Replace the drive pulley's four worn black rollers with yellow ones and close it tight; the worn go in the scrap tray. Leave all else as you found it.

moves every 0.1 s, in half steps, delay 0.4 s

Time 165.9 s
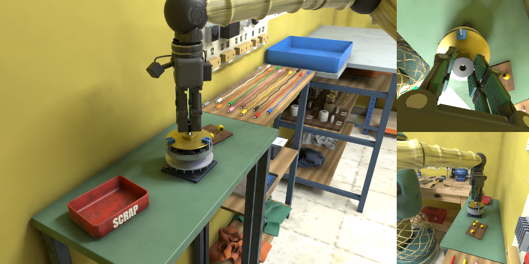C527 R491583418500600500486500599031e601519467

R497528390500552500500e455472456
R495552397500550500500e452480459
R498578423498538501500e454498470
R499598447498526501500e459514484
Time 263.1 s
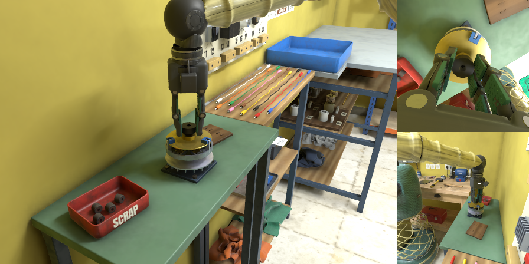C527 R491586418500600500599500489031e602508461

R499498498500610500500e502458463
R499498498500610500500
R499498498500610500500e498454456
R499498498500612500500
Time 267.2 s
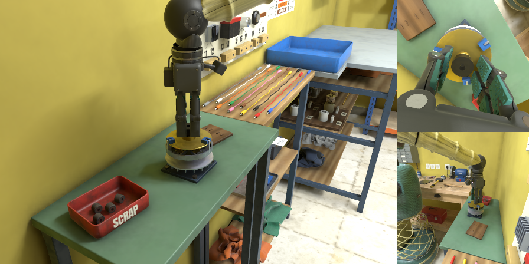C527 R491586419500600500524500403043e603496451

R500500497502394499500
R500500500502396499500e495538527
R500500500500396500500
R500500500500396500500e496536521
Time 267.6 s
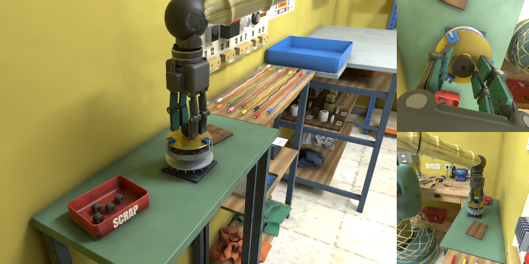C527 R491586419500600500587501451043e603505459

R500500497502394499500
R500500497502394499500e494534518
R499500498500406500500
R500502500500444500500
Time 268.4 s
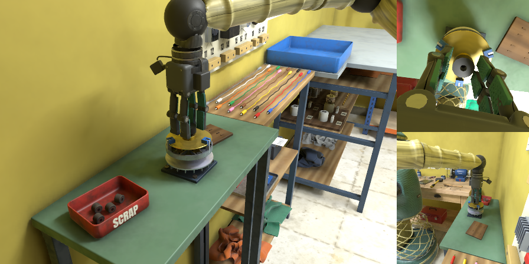C527 R491586418500600500552500585043e601519467

R500500500500552500460e502488493
R500498497500576500460
R500498500498596501490e504472486
R500498500498602501490
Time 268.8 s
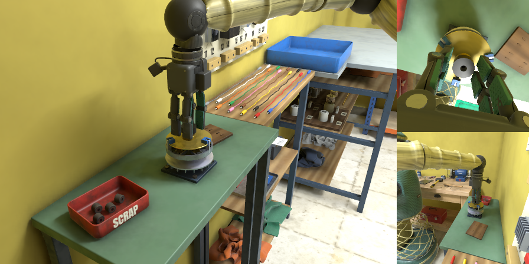C527 R491586418500600500552500586043e601518467

R500498500498602501490e504468482
R499498498500604500500
R499498498498608501500e504466476
R499498498498608501500
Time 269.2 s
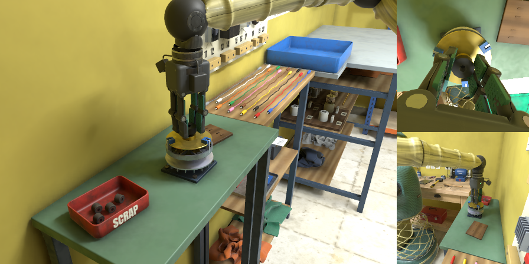C527 R491586418500600500588500548031e602514465

R500496500498608501500e503462472
R500496500500606500500
R499496498500608500500e501458466
R499496498500610500500
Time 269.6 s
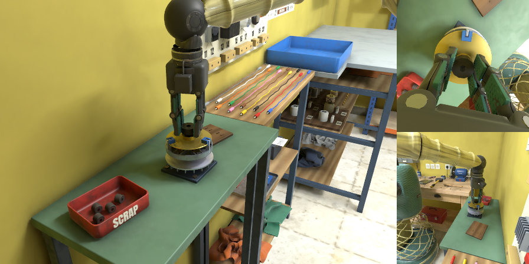C527 R491586418500600500592500460031e603504458

R499496498500610500500e501452456
R499496498500612500500
R499496498500614500500e498450446
R499496498500614500500
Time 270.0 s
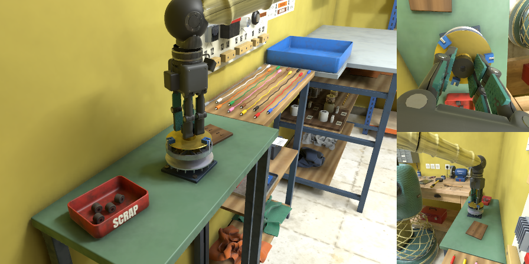C527 R492586418500600500542500409031e603498453

R499496498500614500500e495450435
R499496498500614500500
R499494498498614501500e492454425
R499494498501614502500
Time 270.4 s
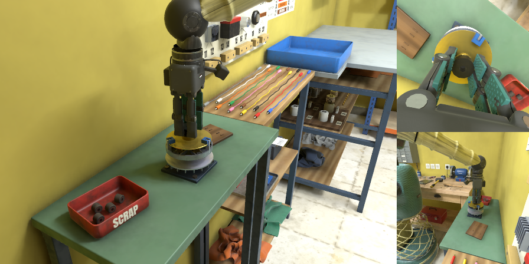C527 R492587418500600500460500409031e602487442

R499494498501612502500e487460416
R499494498501612502500
R499494498501614502500e481466408
R499494498501616502500
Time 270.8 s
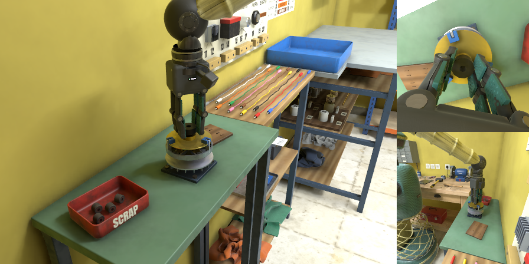C527 R492587418501600500404500472031e600477427

R499494498501616502500
R499494498501600502500e479484412
R499494498501560502490
R503494500500524500490
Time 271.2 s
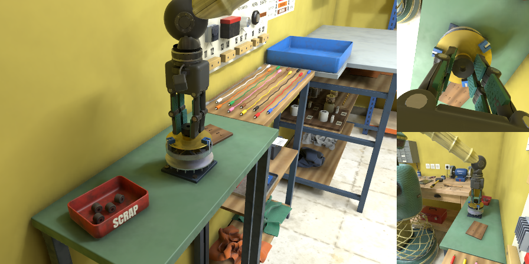C527 R492587418501600500416501554031e596469408

R504494499500508500490
hold
hold
hold
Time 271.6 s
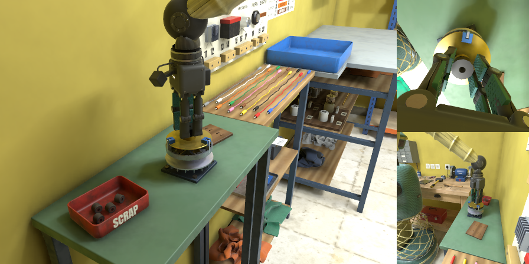C527 R491587418500600500466500594033e591466392

R503494498500476500511
R503494498502446499500
R503496500502420499500e520510568
R500502500502402499500
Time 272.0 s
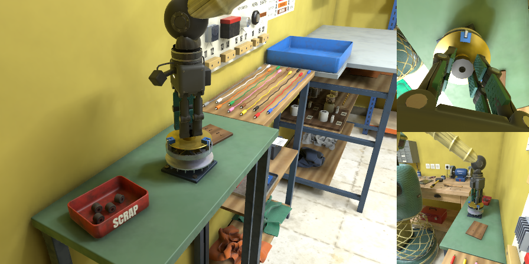C527 R491587418500600500468500595032e592466392

R501504502499394498500e523526594
R502500499499402498500
R500498500500440500500e514518553
R500500500500480500500
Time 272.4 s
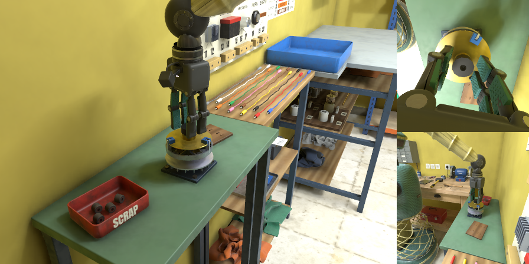C527 R491586418500600501422499563043e596468405

R500500497
hold
hold
hold
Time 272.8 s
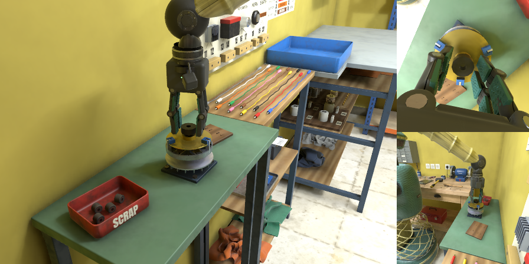C527 R492586418500600500402500520043e599472417

R499500498500500500460
R500500500500500500460
R500500500500500500460
R500500500500500500467
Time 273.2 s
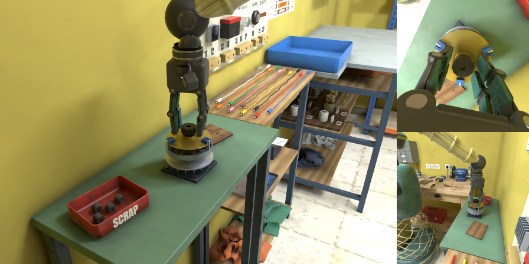C527 R492586418500600500402500520043e599472417

hold
hold
R499500498500526500500
R499500498500572500500e486480440
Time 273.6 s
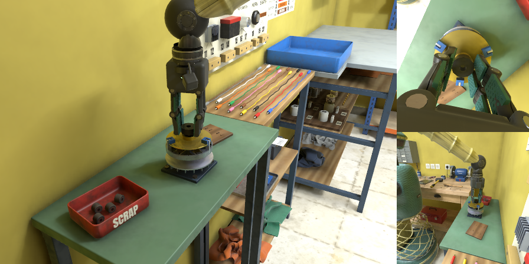C527 R492586418500600500402500520032e598472417

R499500498500586500500
R499500498500554500500
hold
hold
R501500502501532502500e494492477
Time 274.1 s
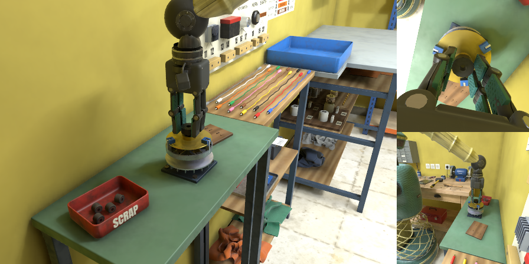C527 R491586418500600500415500552033e596469409

R501500502501556502500
R502500499500542500500
hold
hold
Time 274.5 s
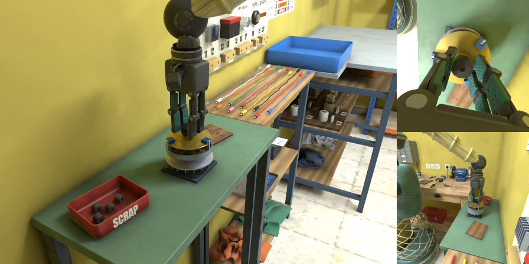C527 R491586418500600500424500566033e595468405

R500500500502512499500
R500500500502522499500
R499500498501518502500
hold
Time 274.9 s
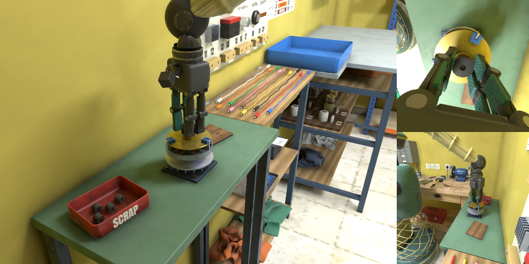C527 R492586418500600500437500578031e594467401

hold
R500500500500518500500
R500500500500530500500e495498481
R499500498500524500500
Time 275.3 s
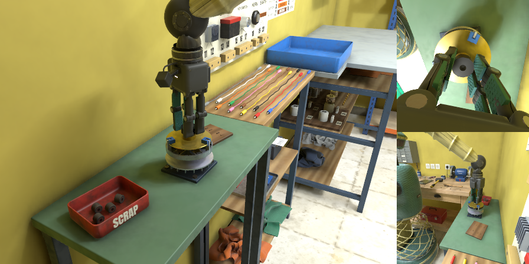C527 R492586418500600500445500583031e593467398

hold
hold
R499500498501506502539
hold
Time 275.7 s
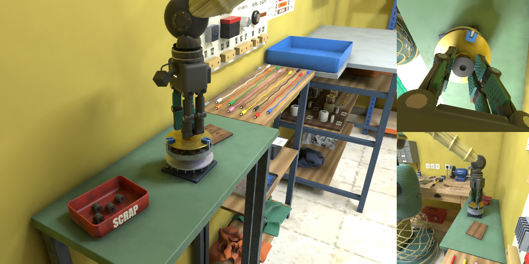C527 R492586418500600500454500589031e593466396

hold
R500498500500504500500
hold
hold
